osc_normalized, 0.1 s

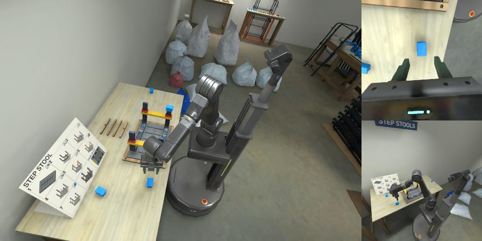R 375 392 141, -1 0 -100, -99 -16 1, 56. Base. Camera 296 918 1047, -2 -73 -68, -98 -12 16

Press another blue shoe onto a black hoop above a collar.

[0.001, 0.005, -0.065, 0.000, -0.011, -0.016, -0.01, 0.000, 0.000, 0.000]
